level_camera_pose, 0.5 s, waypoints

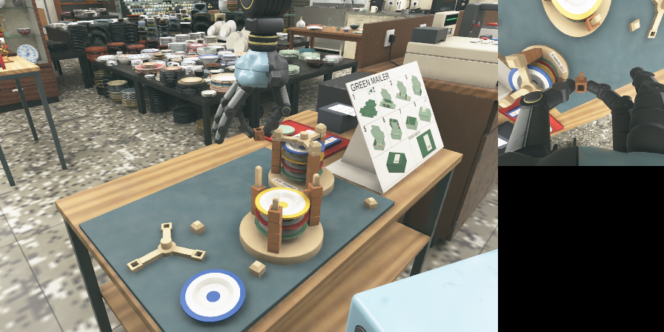R 21 287 725, -4 100 0, -98 -4 -19, 16, tips 0 -21 175, 30 95 176, 0 18 177, -30 95 176. Camera 480, 0 47 88, 100 0 0
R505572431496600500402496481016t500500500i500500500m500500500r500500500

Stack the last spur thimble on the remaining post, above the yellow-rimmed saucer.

R505573404496600496428495431002t500513495m500480492
